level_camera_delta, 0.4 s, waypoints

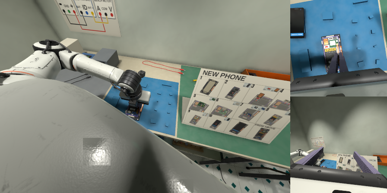R 369 54 -34, -20 7 98, 94 31 16, 128. L -35 480 291, 6 97 23, 97 0 -25, 7. Base. Head 35 53. Camera 524, 0 80 60, 100 0 0

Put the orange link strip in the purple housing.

L500502500500500500507 B500500500 E499500
